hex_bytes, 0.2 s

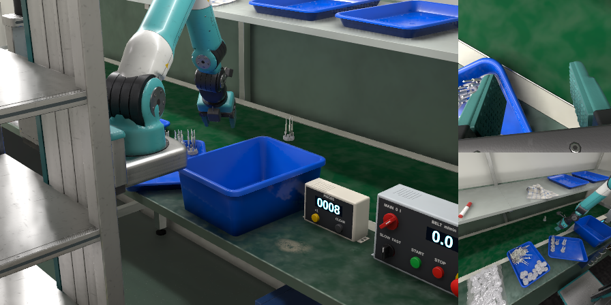R -36 613 1845, 11 80 59, 98 1 -19, 64. Camera 726, -1 36 93, 100 2 0

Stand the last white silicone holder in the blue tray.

8CB9519AB7047B893F518
